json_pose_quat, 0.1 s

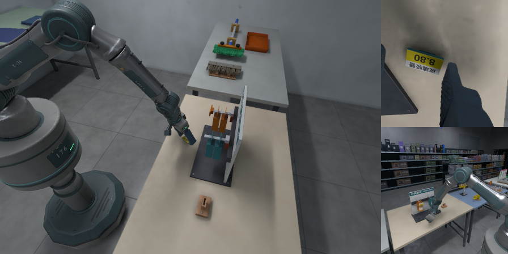R 662 206 36, 18 25 -95, -82 58 0, 68. Base. Camera 784 -407 761, -9 67 -73, 98 17 4
{"arm": {"position": [0.662, 0.206, 0.036], "rotation": [0.138, -0.453, 0.878, 0.069], "gripper": 0.068}, "base": [0.000, 0.000, 0.000]}

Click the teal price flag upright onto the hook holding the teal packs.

{"arm": {"position": [0.667, 0.207, 0.023], "rotation": [0.139, -0.453, 0.878, 0.068]}}
